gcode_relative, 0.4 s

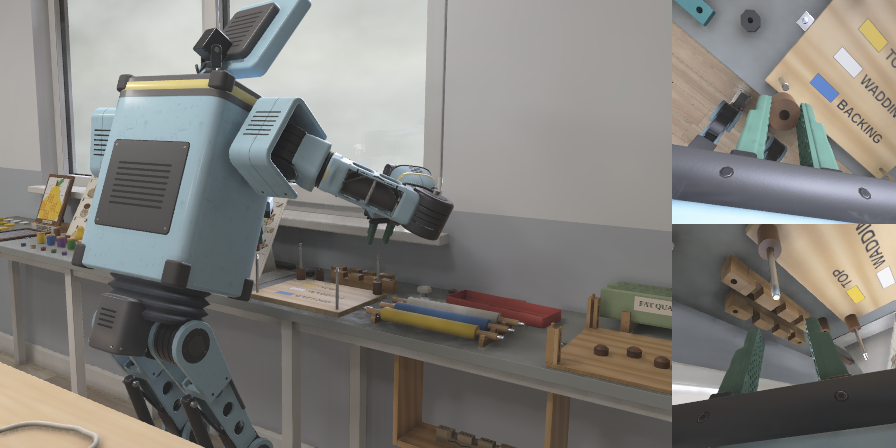R 505 -212 932, 25 43 -87, -85 52 2, 40. L 299 63 934, 24 11 -96, 46 -89 1, 25. Base. Camera -1097 -1169 1274, 81 56 -16, 57 -82 1

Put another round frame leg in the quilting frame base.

T2 G91 G1 X5.0 Y2.2 Z-2.4 A0.0 B0.0 C0.2 S0.0
